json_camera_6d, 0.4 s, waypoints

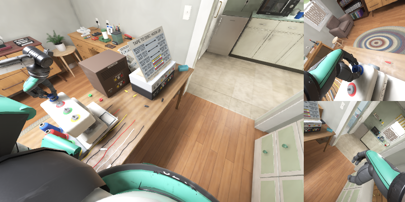R 477 12 113, 7 53 85, 33 -81 48, 44, tips 16 17 125, 24 76 125, 6 76 125, -10 40 66, -21 39 59. L -537 -34 531, 1 64 77, 97 -21 16, 23, tips 15 -25 125, 24 -61 126, 6 -65 126, -10 -40 66, -22 -40 59. Base. Head 20 48. Camera 646, -2 -64 -77
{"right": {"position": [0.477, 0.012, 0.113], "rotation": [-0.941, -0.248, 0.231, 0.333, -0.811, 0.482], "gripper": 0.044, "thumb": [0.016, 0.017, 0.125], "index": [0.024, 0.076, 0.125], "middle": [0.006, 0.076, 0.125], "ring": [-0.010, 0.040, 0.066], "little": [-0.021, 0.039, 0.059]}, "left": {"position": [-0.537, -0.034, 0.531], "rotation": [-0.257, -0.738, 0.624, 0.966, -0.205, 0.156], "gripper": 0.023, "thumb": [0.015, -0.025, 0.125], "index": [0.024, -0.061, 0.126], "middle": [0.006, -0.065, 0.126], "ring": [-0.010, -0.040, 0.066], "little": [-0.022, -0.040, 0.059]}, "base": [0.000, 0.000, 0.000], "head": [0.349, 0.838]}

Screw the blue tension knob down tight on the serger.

{"right": {"position": [0.477, 0.012, 0.113], "rotation": [-0.941, -0.248, 0.231, 0.332, -0.811, 0.482], "gripper": 0.044, "thumb": [0.016, 0.017, 0.125], "index": [0.024, 0.076, 0.125], "middle": [0.006, 0.076, 0.125], "ring": [-0.010, 0.041, 0.065], "little": [-0.021, 0.039, 0.059]}, "left": {"position": [-0.536, -0.034, 0.532], "rotation": [-0.241, -0.743, 0.624, 0.970, -0.193, 0.146], "gripper": 0.006, "thumb": [0.016, -0.044, 0.120], "index": [0.023, -0.053, 0.123], "middle": [0.006, -0.056, 0.123], "ring": [-0.010, -0.040, 0.063], "little": [-0.021, -0.040, 0.056]}, "base": [0.000, 0.000, 0.000], "head": [0.349, 0.838]}
